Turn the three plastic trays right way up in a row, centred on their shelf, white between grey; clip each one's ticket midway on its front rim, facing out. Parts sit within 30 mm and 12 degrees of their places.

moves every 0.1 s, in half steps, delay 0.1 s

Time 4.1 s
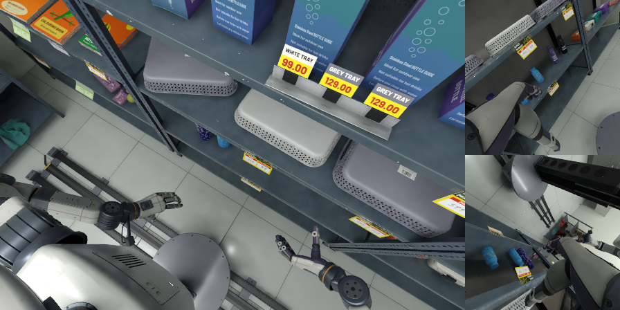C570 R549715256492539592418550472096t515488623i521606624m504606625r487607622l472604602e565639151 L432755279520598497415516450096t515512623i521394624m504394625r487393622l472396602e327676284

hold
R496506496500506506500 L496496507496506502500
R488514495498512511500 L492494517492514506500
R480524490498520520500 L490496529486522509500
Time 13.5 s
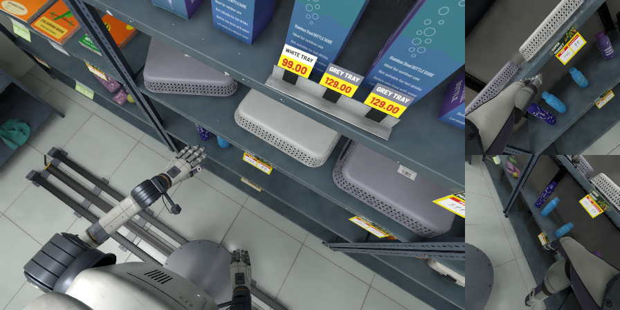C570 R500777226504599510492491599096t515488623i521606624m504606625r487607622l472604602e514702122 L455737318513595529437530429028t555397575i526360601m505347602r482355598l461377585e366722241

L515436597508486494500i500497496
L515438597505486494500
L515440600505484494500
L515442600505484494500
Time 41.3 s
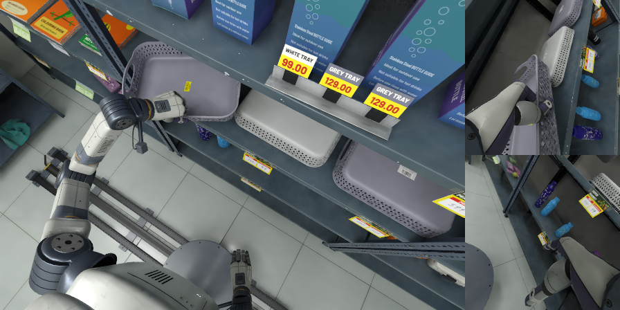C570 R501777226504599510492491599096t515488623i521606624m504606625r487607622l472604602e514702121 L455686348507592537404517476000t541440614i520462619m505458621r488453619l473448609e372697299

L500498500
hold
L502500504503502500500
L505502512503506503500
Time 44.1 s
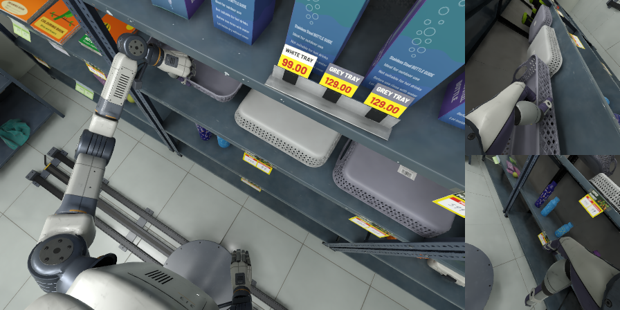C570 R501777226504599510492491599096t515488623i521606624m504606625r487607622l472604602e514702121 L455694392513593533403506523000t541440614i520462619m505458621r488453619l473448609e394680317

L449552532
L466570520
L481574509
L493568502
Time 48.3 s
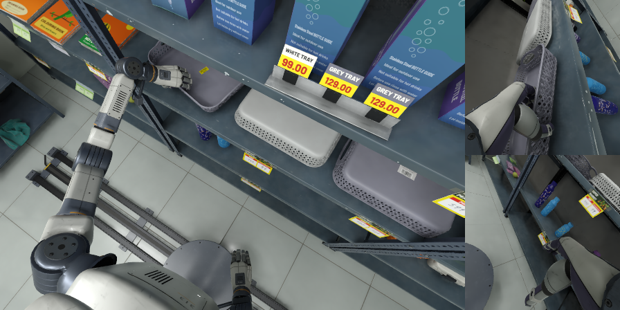C570 R501777226504599510492491599096t515488623i521606624m504606625r487607622l472604602e514702121 L444718398510592538401509504045t515483625i521423625m504423625r487422622l473421609e387690310

L503502503505466494500
L503502503505468494500
L503502503505468491500
L503502500505466491500
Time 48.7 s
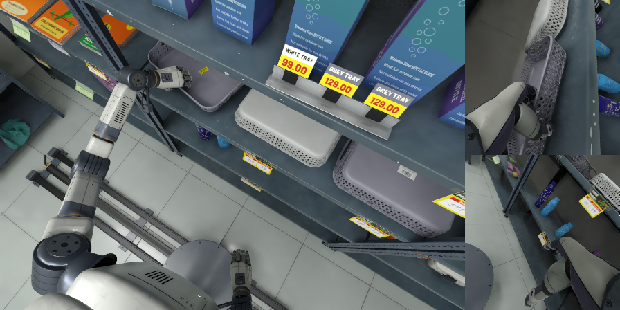C570 R501777226504599510492491599096t515488623i521606624m504606625r487607622l472604602e514702121 L444718398505590543403514482045t515483625i521423625m504423625r487422622l473421609e384696306

L504502501505466494500
L504502501505466494500
L503504503505468494500
L503502503504472493500
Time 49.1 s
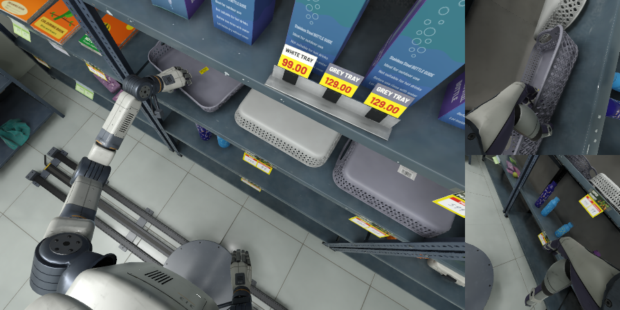C570 R501777226504599510492491599096t515488623i521606624m504606625r487607622l472604602e514702121 L445719399499588547410520460045t515483625i521423625m504423625r487422622l473421609e382700302

L504502501504478496500
L501500501503484497500
hold
hold
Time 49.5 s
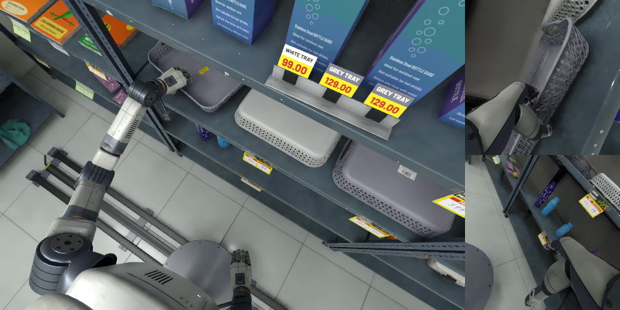C570 R501777226504599510492491599096t515488623i521606624m504606625r487607622l472604602e514702121 L445719399495587548418523448045t515483625i521423625m504423625r487422622l473421609e384704299

Lt500499500i500501500m500501500r500501500l500502500
Lt500495500i500505500m500505500r500505500l500506500
hold
Lt500495500i500505500m500505500r500505500l500506500
Lt500495500i500505500m500505500r500505500l500505500
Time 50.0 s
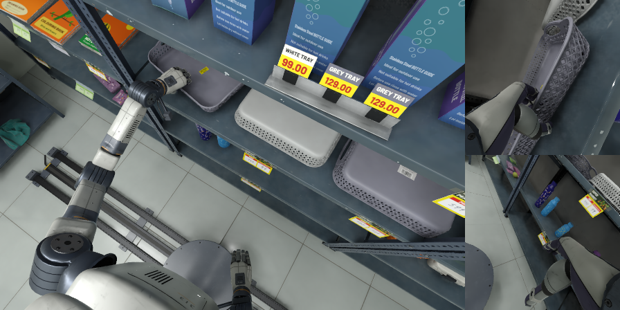C570 R501777226504599510492491599096t515488623i521606624m504606625r487607622l472604602e514702122 L445719399494587548418523448037t515479625i521428625m504427625r487427622l473426609e384704299

Li500505500m500505500r500505500l500505500
Lt500495500i500505500m500505500r500505500l500505500
Lt500495500i500505500m500505500r500505500l500505500
Lt500495500i500505500m500505500r500505500l500505500
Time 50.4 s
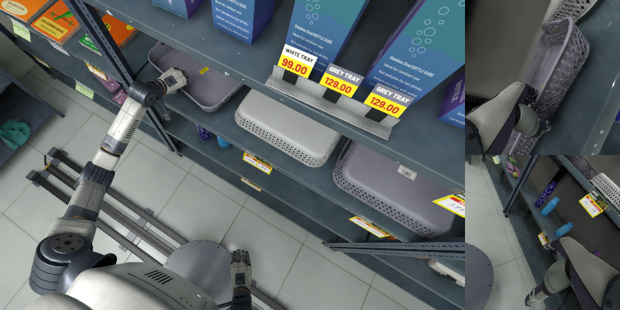C570 R501777226504599510492491599096t515488623i521606624m504606625r487607622l472604602e514702121 L445719399494587548418523448026t515474625i521434625m504433625r487433622l473432609e384704299

Lt500499500i500505500m500505500r500505500l500505500
Li500505500m500505500r500505500l500505500
Li500505500m500505500r500505500l500504500
Li500505500m500505500r500505500l500505500
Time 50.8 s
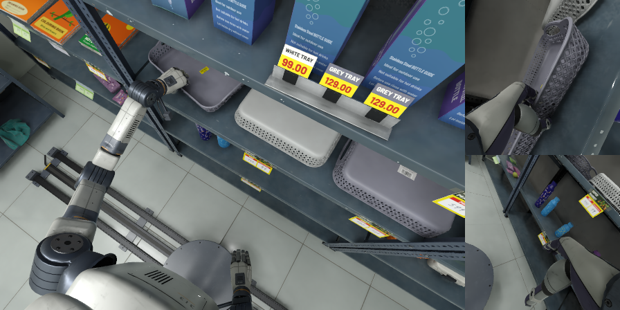C570 R501777226504599510492491599096t515488623i521606624m504606625r487607622l472604602e514702121 L445719399494587548418523448018t515472625i521440625m504440625r487439622l473439609e384704299

Li500505500m500505500r500505500l500505500
Li500505500m500505500r500505500l500505500
Li500506500m500506500r500505500l500505500
Lt500494499i500502499m500501499r500505500
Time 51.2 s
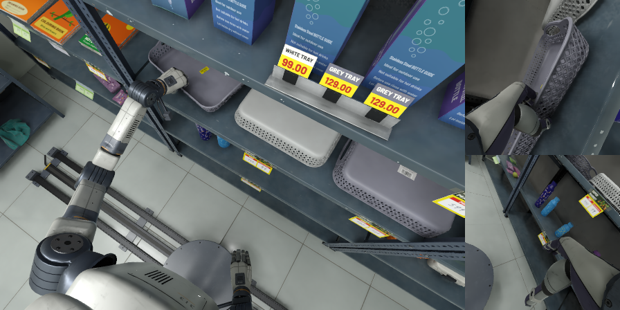C570 R501777226504599510492491599096t515488623i521606624m504606625r487607622l472604602e514702121 L445719399494587548418523448012t515473625i521446626m504446626r487445622l472444609e384704299

Lt501482496i500507497m500503498
Lt500495500i500502500m500502500
Lt500490497i500505499m500504499r500505500l500504500
Lt501482493i499513495m500505498
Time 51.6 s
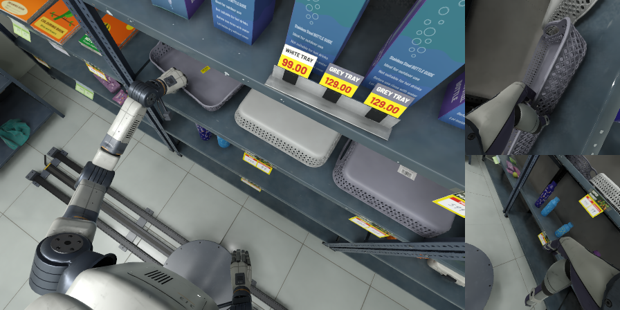C570 R500777226504599510492491599096t515488623i521606624m504606625r487607622l472604602e514702121 L445719399494587548418523448002t516466624i521448626m504449625r487449622l472447609e384704299

Lt503472487i498518491m501507496
Lt502474488
Lt502473488i497520490m501507497
hold
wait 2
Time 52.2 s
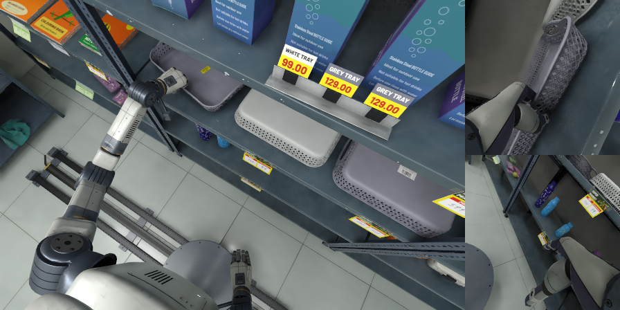C570 R501777226504599510492491599096t515488623i521606624m504606625r487607622l472604602e514702121 L445719399494587548418524448000t517463623i522449625m505452624r487453622l472451609e384704299

L501496499503500497500
L501492499505500494500
L503486500509500490500
L503482500515502486500
L503480500516502485500
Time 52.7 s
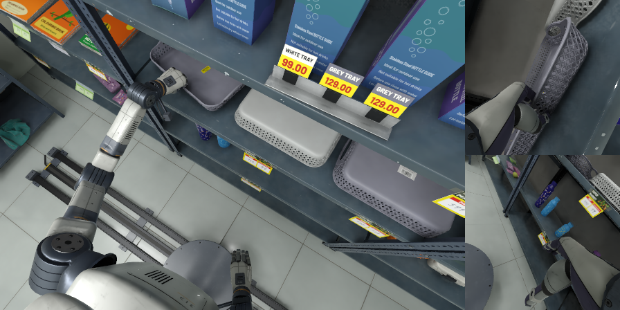C570 R500777226504599510492491599096t515488623i521606624m504606625r487607622l472604602e514702121 L445718399498586551419528449000t517463623i522450625m505452624r487453622l472451609e384705298

L501480501516500485500t502474488i497521490m499508496r501504497
L501482501512500487500
L503486500509500490500i497519491r502506497l501502499
L500490500
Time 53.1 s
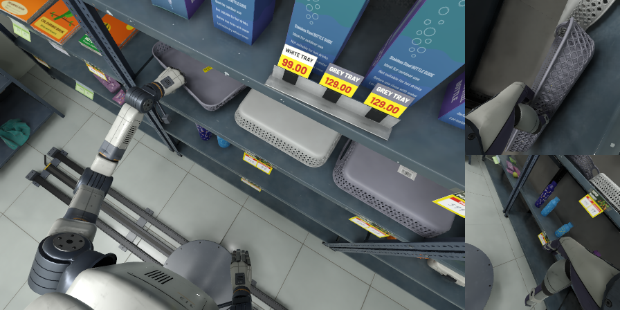C570 R500777226504599510492491599096t515488623i521606624m504606625r487607622l472604602e514702121 L446714400506580559422541453000t516464623i521451625m503452625r487452622l472449610e382707294

L501496499504500496500
hold
Lm502507496r500504498l502502499
hold
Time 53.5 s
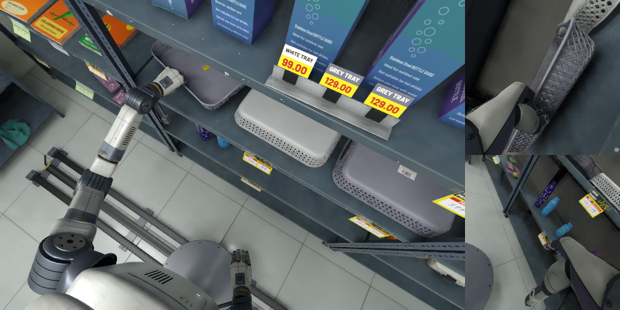C570 R501777226504599510492491599096t515488623i521606624m504606625r487607622l472604602e514702121 L446713400508579561423544454000t516464623i522451625m503452624r488453622l472451609e382708294

hold
hold
L501496499
hold
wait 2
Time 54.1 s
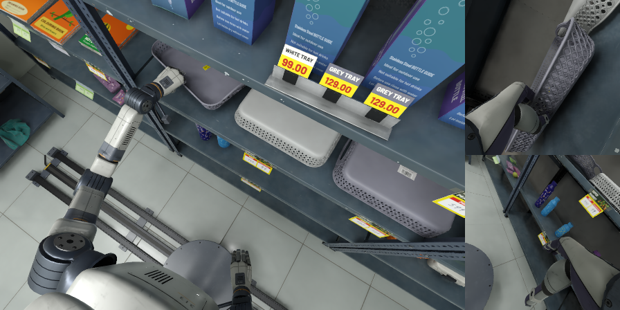C570 R501777226504599510492491599096t515488623i521606624m504606625r487607622l472604602e514702121 L446713400508579561423544454000t516464623i522451625m503452625r487453622l472450609e382708294

L500498497501496499500
L497498494501490499500
L497498492503486497500t502473488i497519490m502508495r502505497l502501500
L495498490503482497500
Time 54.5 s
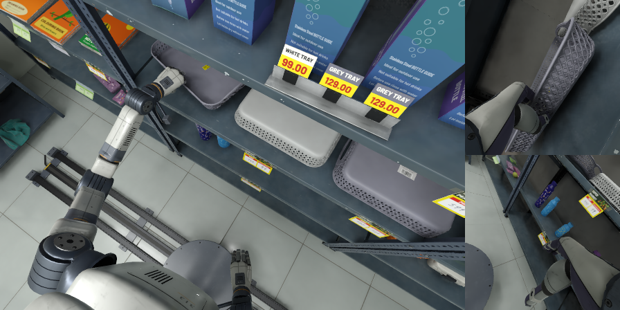C570 R500777226504599509492491599096t515488623i521606624m504606625r487607622l472604602e514702121 L446713399506579561424544452000t516464623i522451625m503452625r487453622l472450609e383709293

L495500490503480500500
L494500489503478500500
L495508490501480499500
L497518492501484499500
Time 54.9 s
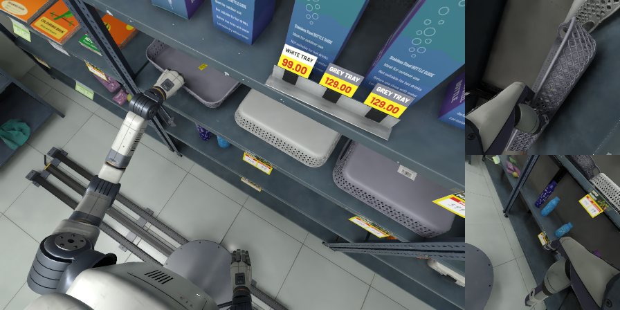C570 R501777226504599509492491599096t515488623i521606624m504606625r487607622l472604602e514702121 L445713398498578562431544442000t516465623i521452625m506452624r488452622l473449610e388714289

L498522496
L500522497
L499514499
L500506500
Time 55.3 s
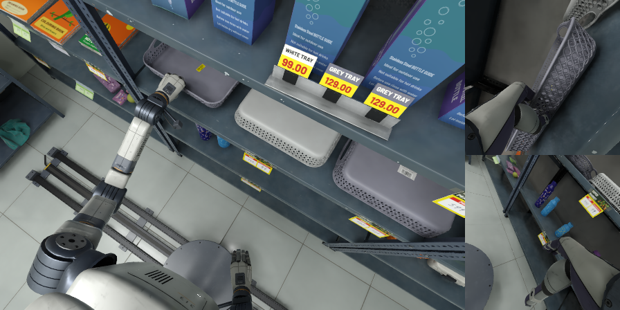C570 R501777226504599510492491599096t515488623i521606624m504606625r487607622l472604602e514702121 L444718397494578562436544437000t516465623i521452625m506452624r488452622l473450610e391717286

hold
Lt503473488r501504498l502503499
hold
L500500500500498500500t501486495i499509496m499504498r500502499l501501499
Lt499500500i500501500m500500501r499500500l500499500
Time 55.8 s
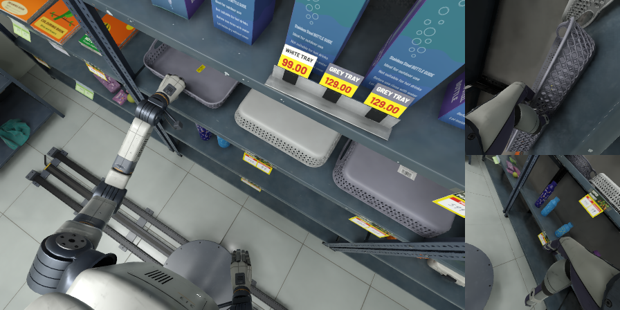C570 R501777226504599510492491599096t515488623i521606624m504606625r487607622l472604602e514702121 L444718397494578562436544438000t516465623i521452625m506452624r488452622l473450610e391717286

Lt500502500i500498500m501498500r500498500l500498500
Lt500504500i500495500m501496500r500496500l500496500
L500500497t500509500i500484501m501486500r500485500l500486500
Lt499519500i501471499m500475502r500476501l500479500
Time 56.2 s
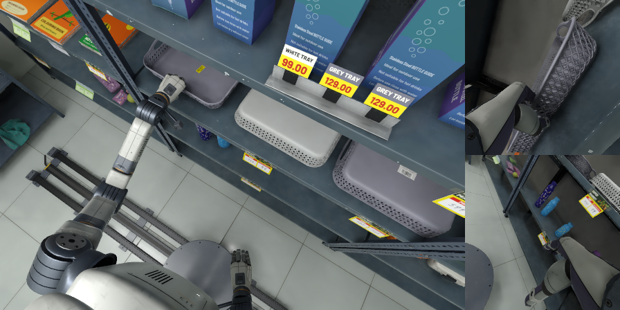C570 R501777226504599510492491599096t515488623i521606624m504606625r487607622l472604602e514702121 L444718397493578562436544437005t516470624i521450625m507449625r488449622l473447609e392717286

Lt499516500i500477498m499480500r501482500l500482500
Lt499506500i499488499m498488500r501491499
Lt500498500m498496499r500494499l500493499
Lt500496500
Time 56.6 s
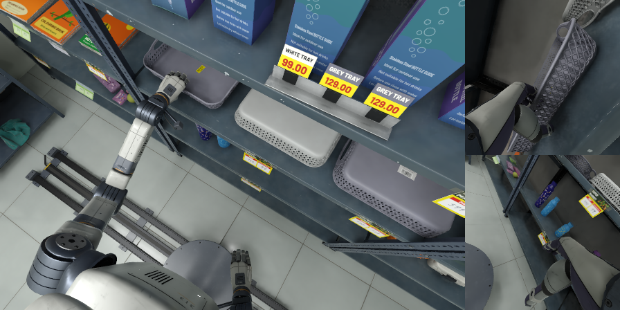C570 R501777226504599510492491599096t515488623i521606624m504606625r487607622l472604602e514702121 L444718397493578562436544437043t515484624i521425625m505427625r488429622l473427610e392717286

Lm499499500l500497500
Lr500499500
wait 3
L498478496
L494452489
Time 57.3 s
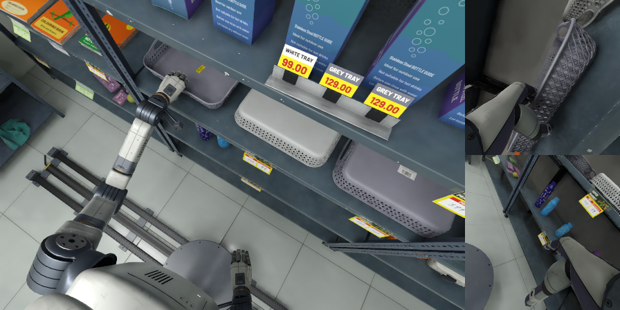C570 R501777226504599510492491599096t515488623i521606624m504606625r487607622l472604602e514702121 L444718397493578562436544437041t515481624i521425626m504426625r488425622l473423609e392717286

L488420481
L486406468500502500500
L484424437499504499500
L485460409496506499500
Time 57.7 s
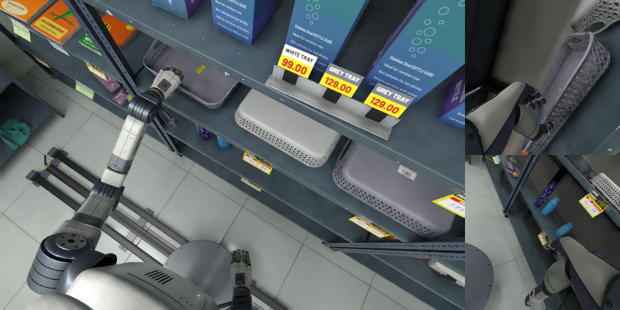C570 R501777226504599510492491599096t515488623i521606624m504606625r487607622l472604602e514702121 L442705393494578562436545437041t515481624i521425626m504426625r488425622l473423609e389715288

L490506394494508500500
L497536395493508502500
L504562404490508502500
L508574408487508502500
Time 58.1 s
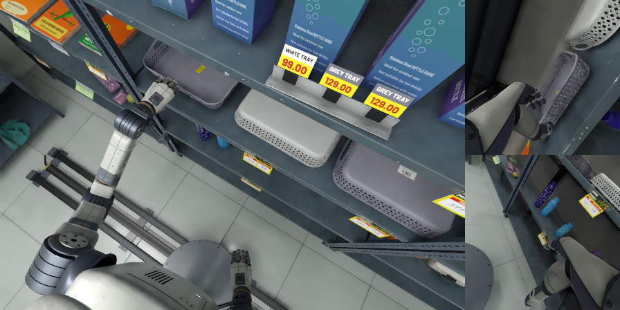C570 R500777226504599510492491599096t515488623i521606624m504606625r487607622l472604602e514702121 L440702374497580560433543439040t515481624i521425626m504426625r488425622l473423609e380718279

L510578412487508502500e482526416
L508578413489508501500
L508576410489508501500
L507572409486508501500
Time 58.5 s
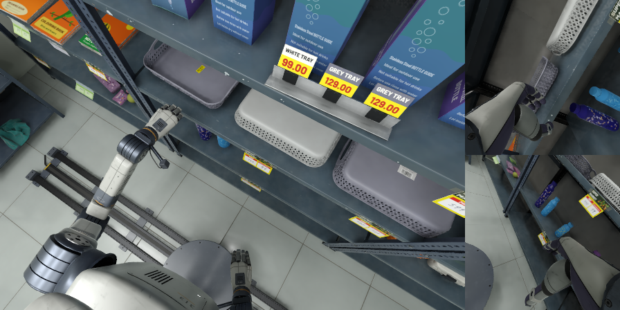C570 R501777226504599510492491599096t515488623i521606624m504606625r487607622l472604602e514702121 L442718355499584554429538440040t515481624i521425626m504426625r488425622l473423609e376723262

L506566406486510501500
L505564405487510502500
L505564402487510502500
L502562402487510502500
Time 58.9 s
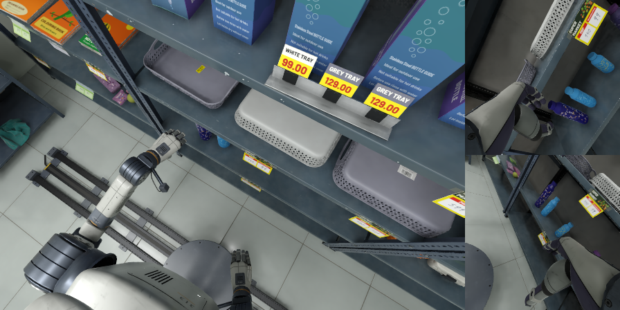C570 R501777226504599510492491599096t515488623i521606624m504606625r487607622l472604602e514702122 L443731336501588547425532442040t515481624i521425626m504426625r488425622l473423609e371724245

L503562401485510502500
L502562402486508501500
L501562404486508501500
L499564402486508501500
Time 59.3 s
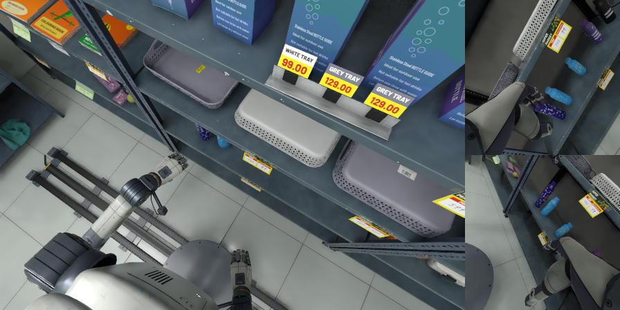C570 R500777226504599510492491599096t515488623i521606624m504606625r487607622l472604602e514702122 L443744316503592538421526444040t515481624i521425626m504426625r488425622l473423609e366721228

L499564402486510501500
L499564405486510501500e485468433
L498562404486510501500e485468438
L499560402486508501500e486466444
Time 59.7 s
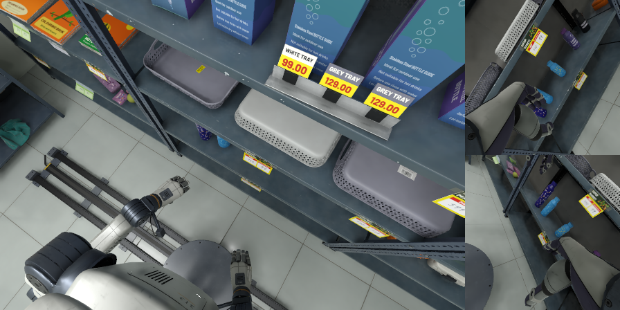C570 R500777226504599510492491599096t515488623i521606624m504606625r487607622l472604602e514702121 L443758294505596528417519447040t515481624i521425626m504426625r488425622l473423609e361713211

L498558401486508501500e483462453
L498556401486510501500e484462458
L496558400486510501500
L496556402486510501500
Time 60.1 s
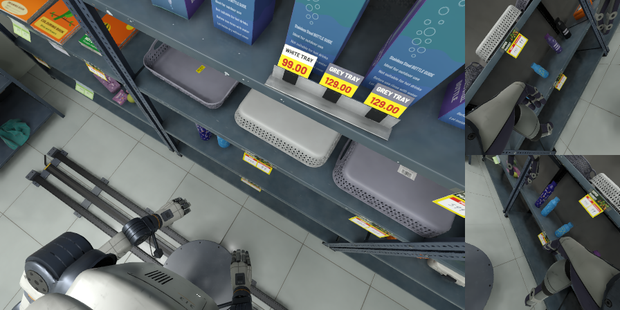C570 R501777226504599510492491599096t515488623i521606624m504606625r487607622l472604602e514702121 L443769276505598520414515450040t515481624i521425626m504426625r488425622l473423609e359707203

L494546420489508501500
L495532439492504500500
L497516468494502500500
hold
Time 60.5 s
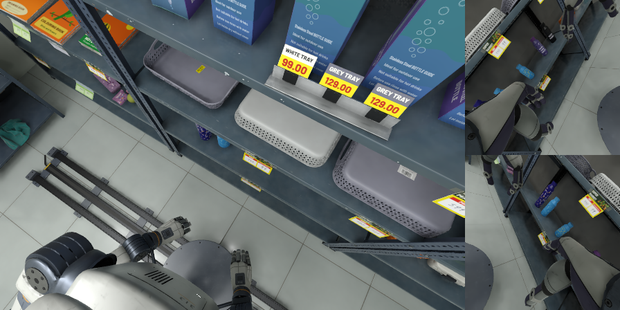C570 R501777226504599510492491599096t515488623i521606624m504606625r487607622l472604602e514702121 L442778259506599512412511454040t515481624i521425626m504426625r488425622l473423609e357702198

L500502500
hold
hold
hold
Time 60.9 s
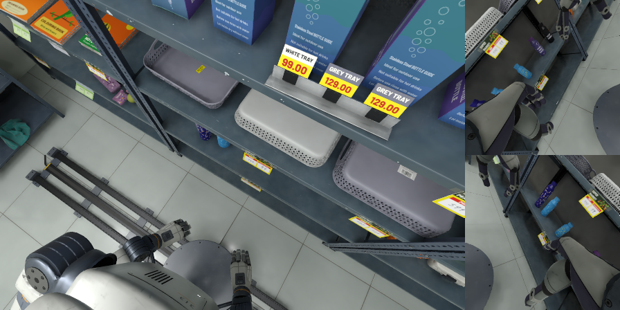C570 R501777226504599510492491599096t515488623i521606624m504606625r487607622l472604602e514702121 L442779258506599511412510454040t515481624i521425626m504426625r488425622l473423609e356701198

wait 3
B500502499
B501508498
L499502501 B502518495
L497502503 B502528492
B502537490
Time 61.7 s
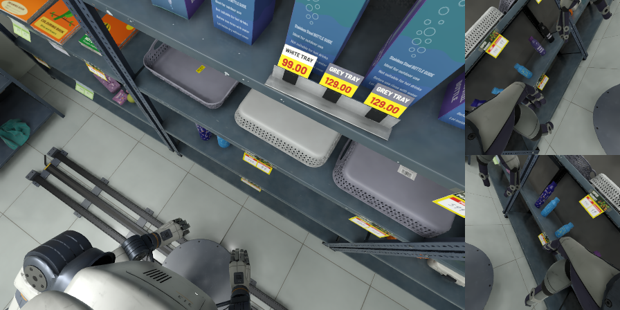C570 R498777227504599510492491599096t515488623i521606624m504606625r487607622l472604602e510702123 L440779259505599511411510455040t515481624i521425626m504426625r488425622l473423609e354701201

B502544488
B502552485
B502558484
B502564482
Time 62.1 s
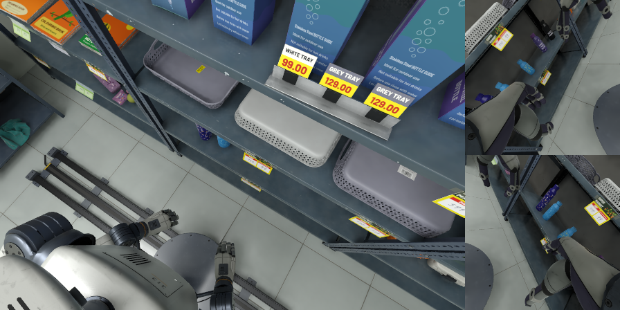C570 R484777235505599510496491599096t515488623i521606624m504606625r487607622l472604602e492702130 L426779269506599510410510458040t515481624i521425626m504426625r488425622l473423609e338701213

B502567481
B500570480
B499572480
B498571480
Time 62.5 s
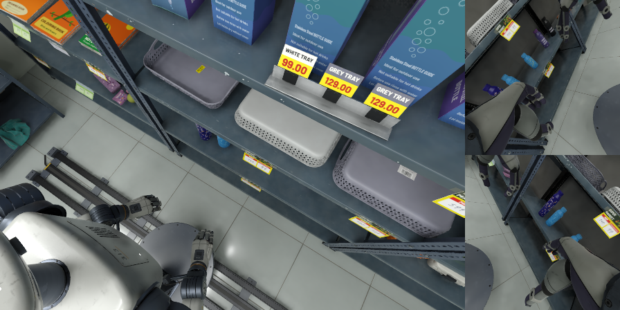C570 R461777247505599509501491600096t515488623i521606624m504606625r487607622l472604602e464702142 L406779285506599510408510463040t515481624i521425626m504426625r488425622l473423609e315701234

B497569481
B496567481
B495563483
B495559484
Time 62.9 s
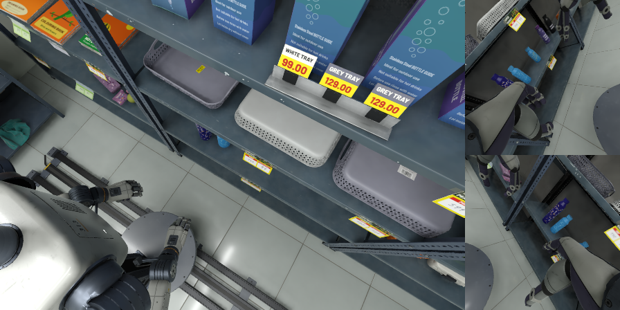C570 R437777260506599509507491599096t515488623i521606624m504606625r487607622l472604602e434702154 L384779300507599509406510468040t515481624i521425626m504426625r488425622l473423609e291701254

B495552485
B495544487
B496536490
B497528492
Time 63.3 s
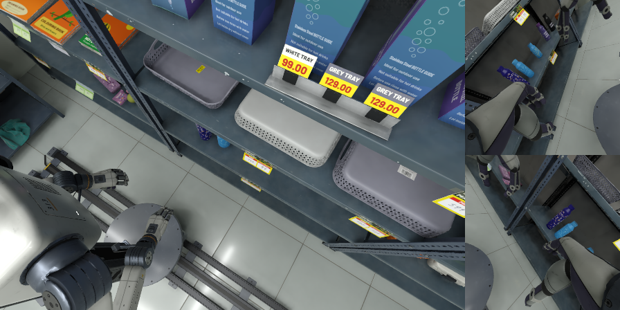C570 R419777269506599508511491599096t515488623i521606624m504606625r487607622l472604602e411702164 L367779312508599509404510473040t515481624i521425626m504426625r488425622l473423609e272701270

B497518495
B498509497
hold
hold
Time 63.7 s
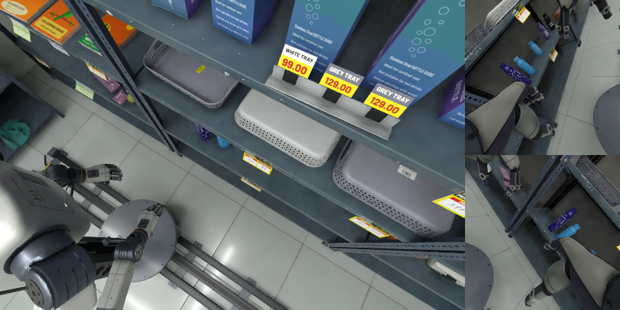C570 R411777273507599508513491599096t515488623i521606624m504606625r487607622l472604602e402702168 L361779317508599509404510474040t515481624i521425626m504426625r488425622l473423609e265701277

hold
hold
hold
Rt502501500i500501500
